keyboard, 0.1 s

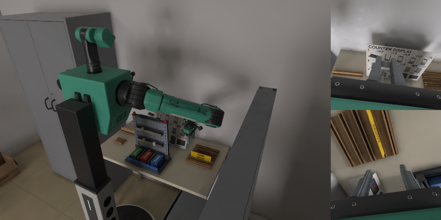R 152 963 1309, 4 100 3, -59 5 -81, 59. L -202 653 1515, 41 60 68, 85 0 -52, 19. Base. Camera 1149, -2 48 88, 100 4 0

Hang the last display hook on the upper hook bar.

L> d7 f3 s21 x19
